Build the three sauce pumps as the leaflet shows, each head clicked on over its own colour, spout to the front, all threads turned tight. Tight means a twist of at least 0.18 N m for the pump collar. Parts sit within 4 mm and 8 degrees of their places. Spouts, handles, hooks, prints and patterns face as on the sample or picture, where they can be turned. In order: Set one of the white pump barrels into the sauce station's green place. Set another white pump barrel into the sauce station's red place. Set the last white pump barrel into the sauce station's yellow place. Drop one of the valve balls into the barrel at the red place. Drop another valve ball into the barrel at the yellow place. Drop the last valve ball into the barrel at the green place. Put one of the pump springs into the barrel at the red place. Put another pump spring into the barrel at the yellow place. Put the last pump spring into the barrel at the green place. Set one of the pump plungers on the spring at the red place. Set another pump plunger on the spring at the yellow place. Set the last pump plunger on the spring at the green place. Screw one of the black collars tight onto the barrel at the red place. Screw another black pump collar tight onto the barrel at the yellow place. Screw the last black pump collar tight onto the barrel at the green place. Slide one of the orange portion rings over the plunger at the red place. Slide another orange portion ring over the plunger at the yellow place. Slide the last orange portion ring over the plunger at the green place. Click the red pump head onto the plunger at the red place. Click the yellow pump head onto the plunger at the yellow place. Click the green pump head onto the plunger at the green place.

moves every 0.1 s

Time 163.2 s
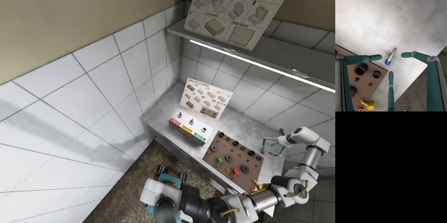C558 R704734311500600500580500440060t500466681i533519691m468518689e642661245

Rt500511482i490494472m510495474
Rt500511491i491495480m509495483
Rt500509498i491495490m509495493
Ri492496498
Ri496498500m505497500
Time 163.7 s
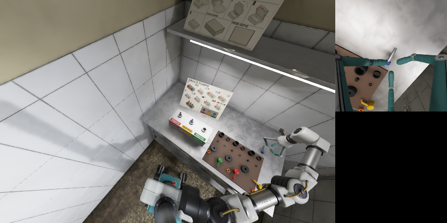C558 R704734311500600500580500440029t500480667i519511667m481511668e642661245

Rt500501500m501499500
Rt500504498i497498498m504498498
Rt500500501i499499500m501500500
Rt500499500
Rt500498501
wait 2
R498503499
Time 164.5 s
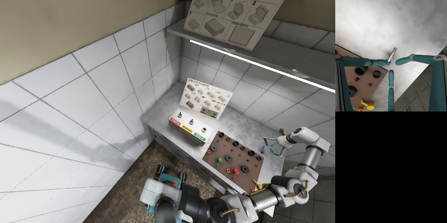C558 R704734311500600500580500440025t500481667i517510667m484510668e642661245

R499509499
R500518499
R501524499
R500528498
R499529498
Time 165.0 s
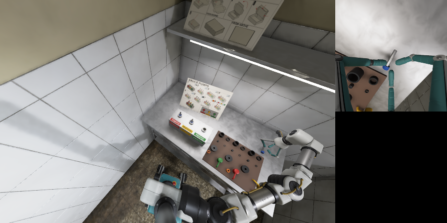C558 R705744311500600500580500440025t500481667i517510667m484510668e641665247

R498527498501499499500
R498523499
R498517499
R498513499500500500500
R497507499
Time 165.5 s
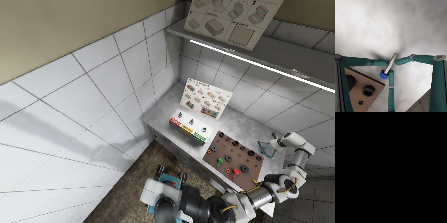C558 R705753311500600500581500441025t500481667i517510667m484510668e640669247

R497503499
hold
hold
Rm500499500
Rt500505500i496498500m504497500
hold
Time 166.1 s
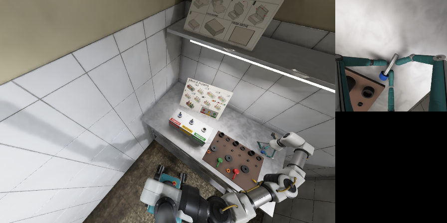C558 R705754311500600500581500441024t500482667i516509667m484509668e640670248

Rt500505500i496498500m504498500
Rt500501500i496498500m504497500
Ri496497500m500500499
Rt500499500i496497500m499500500
Ri496497500
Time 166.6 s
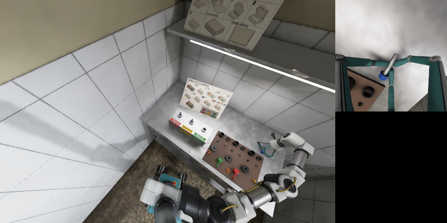C558 R705754311500600500581500441015t500484668i510507668m488507667e640670248

Rt500502499i499499499m502499499
Rt500506497i497498497m505497497
Ri497498497m506497497
Rm504497498
Ri498496499
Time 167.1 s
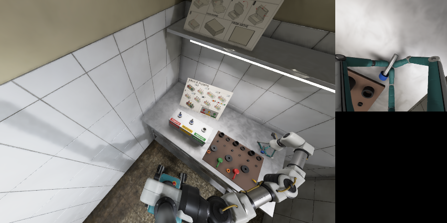C558 R705754311500600500581500441011t500486667i508507666m491507666e640670248

Rm501497500
Rm500497500
hold
hold
R497495499
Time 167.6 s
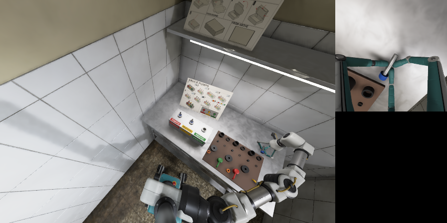C558 R705754311500600500581500441011t500486667i508506667m491506666e640670248

R497491499
R498487499
R498485499i498497498m502498498
R498481499
R497475499
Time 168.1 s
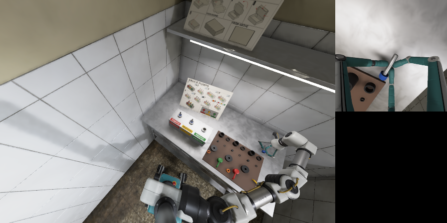C558 R705749311500600500581500441010t500486667i508506667m491506666e641668247

R497470498
R497469498
R498476499
R498486499
hold
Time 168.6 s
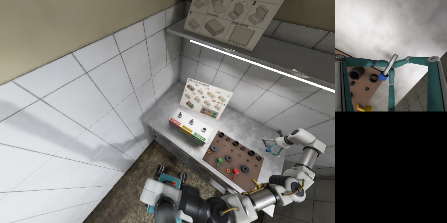C558 R705739311500600500581500441010t500486667i508506666m492506666e642664246

hold
hold
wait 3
R497488498503500498500
R497477498506500495500
R496462496511500492500
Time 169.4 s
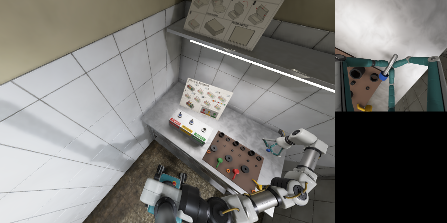C558 R705736311502600503581500441010t500486667i508506666m492506666e643663241

R494452496514500490500m501497500
R484451500516500489500
R471458505517500488500
R458473511517500488500m502498498
R448487514517500488500
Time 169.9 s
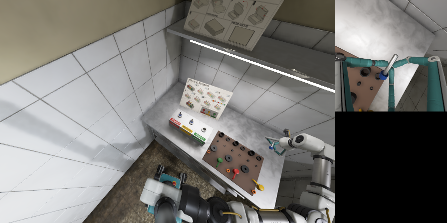C558 R698718314520595526580499440010t500486667i508506666m491506667e644658215

R443496517517499488500
R441500518517499488500
R441501518517499489500
R441502518517499489500
R441502518517499489500
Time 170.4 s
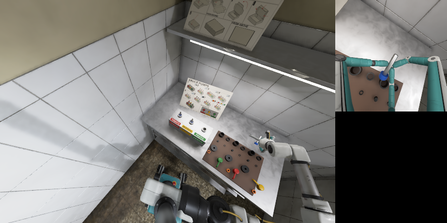C558 R675717323537579549580499440010t500486667i508506666m492506666e642655199

R443504517517499489500
R449515515517500489500
R459526512517500489500i498497498m500497500
R473530508514500491500
R486527503510499494500
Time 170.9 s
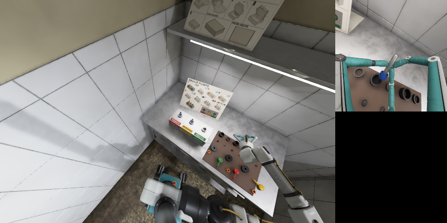C558 R656724331548557566581500441010t500486667i507506666m492506666e643657200

R495517500m502498499
R499508499502500498500
hold
hold
hold
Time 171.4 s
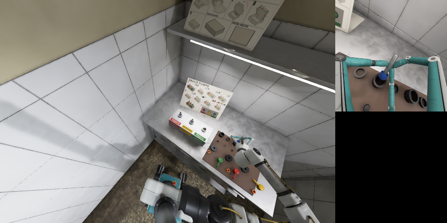C558 R655728331550553569581500441010t500486667i507506666m492506666e643658201

hold
hold
hold
R500498500
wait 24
Re500499499
Re500499499
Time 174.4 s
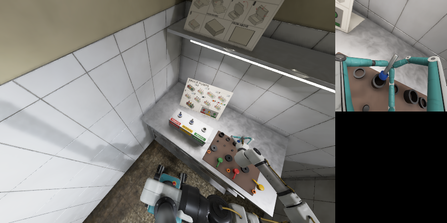C558 R656728331550553569581500441010t500486667i507506666m492506666e643658201

Re500499499
Re500500499
R499498499e500500499
R499499499e500500499
R499502499e500500500
R499506499e500501500
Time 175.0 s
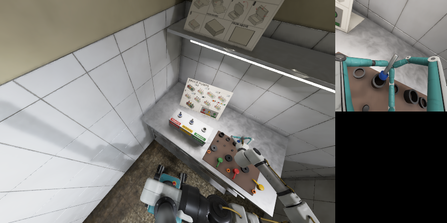C558 R656729331550552569581500441010t500486667i507506666m492506666e643658201

R499510499e500503502
R499512498e501503502
R498512498e500503503
R498512497e500503502
R497512496e500503502
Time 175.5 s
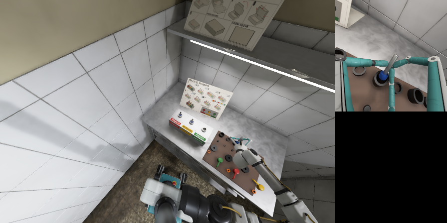C558 R656735331550553569581500441010t500486667i507506666m492506666e643659202

R496511495e499503500
R495506493e499500498
R492502491e499498496
R488500491e499497495
R489499490e490534475
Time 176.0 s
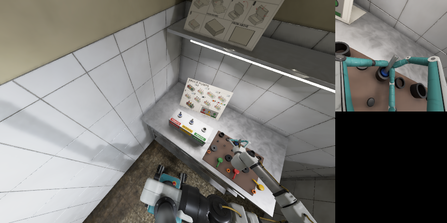C558 R653737328550552569581500441009t500486667i507506666m494507666e643659201

R493501491e488542472
R496504492e487547471
R497504494e487549471
Re488550474
Re488550475
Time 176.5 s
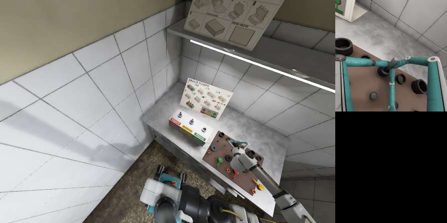C558 R652739325550553569581501441009t500486667i506506665m494507666e643659200

Ri500497501e488550475
Re488550475
R499498500499501500500e500500500
Re500500500
R499498499500500500500t500504498i499497498
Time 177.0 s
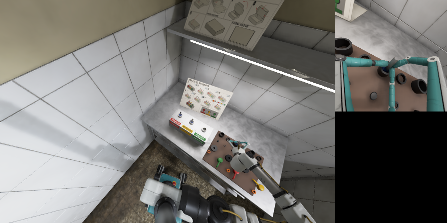C558 R652739325550553568581500441009t500486667i507506667m494507666e643659200

Rt500502499i500499499m500499499
Rt500499500i501500500m499500500
Ri501501500m499501500
R498499500t500498500i502501500m498501500
Rt500498500i503501500m497501500
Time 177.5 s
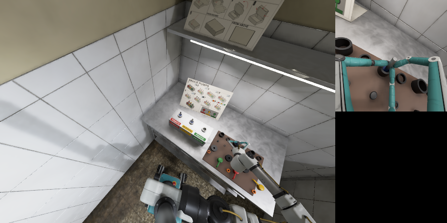C558 R652739325550553569581501441013t500484667i508508666m492508666e643659200

Rt500497500i503501500m497501500
Rt500499500m497501500
Rt500501500
Rm497501501
hold
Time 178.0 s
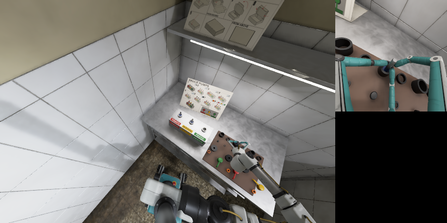C558 R652739325550553569581500441016t500483667i511508667m490508665e643659200

Rm497501501
Rm497502502
hold
hold
R496495495
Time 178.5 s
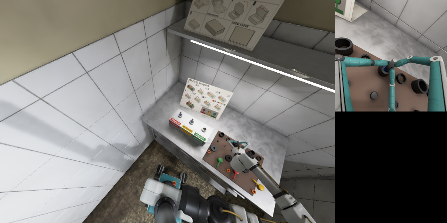C558 R652739325550553568581500441016t500483667i511508667m490509666e643659200

R491489489m496501502
R488483484499500500500
R486478483498500501500i503501500m498500500
R490479487494500505500i504500501m499499500
R494480493488500509500
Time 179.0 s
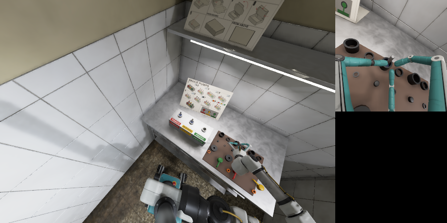C558 R648732319548558566581500441020t500483667i514509667m486509667e641656194

R498481498484500512500
R499481501482500513500
R499481503481500514500
R500481503481500514500
R500482503482500515500
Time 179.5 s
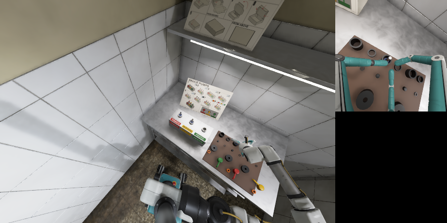C558 R647726318534582545580500440020t500483667i514508667m486509667e642656198

R500482503482500514500
R500483503482500514500
R500483504481500514500
R501483504481500514500
R501483503481500514500
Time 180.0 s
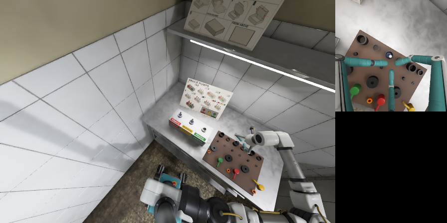C558 R647720318514597519580500441020t500483667i514508667m486509667e645658214

R501484503482500513500
R501485503482500512500e500499543
R500489502487500509500
hold
hold
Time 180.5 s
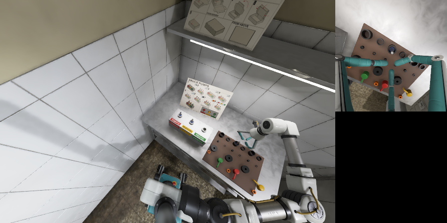C558 R646715317499600499580500441020t500483667i514508667m486509667e645658230

hold
hold
hold
hold
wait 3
Rt500497504i503502504m497501504
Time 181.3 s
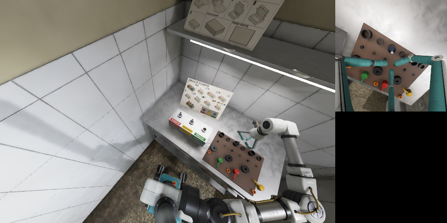C558 R646715317499600499580500441021t500483667i514508668m486509667e645658230

Rt500480519i516509519m483509519
Rt500451531i541524531m459523531
Rt500434526i552530527m448530527
Rt500446512i545526513m456525513
Rt500472501i529517501m471517501
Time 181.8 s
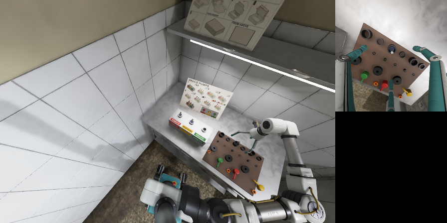C558 R646715317499600499580500441161t500409701i574543701m426543701e645658230

Rt500490498
Rt500497499
hold
R499499502t500506500i496497500m505497500
R500501507t500512500i491494500m510494500
R500504510t500512500i491494500m510494500
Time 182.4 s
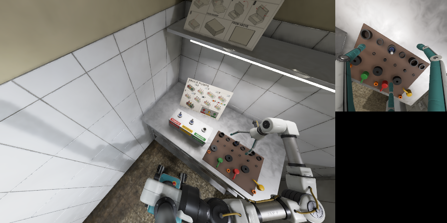C558 R647716318499600499580500440166t500411700i578545700m423545700e645658231

R500507509t500512500i491495499m509495499
R500507506t500512500i491495500m509495500
Rt500512500i491495500m510494500
R499501501t500512500i490494500m510494500
Rt500512500i491495500m510494500
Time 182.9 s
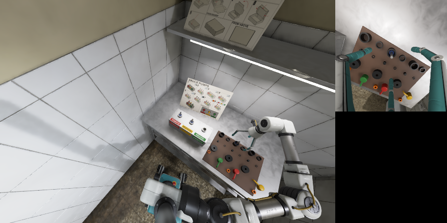C558 R647718321499600499580500441129t500430700i563536700m438536700e644659233

Rt500512500i490495500m510494500
Rt500512500i490495500m510494500
Rt500512500i490494500m510494500
Rt500512500i490494500m510494500
Rt500512500i490494500m510494500
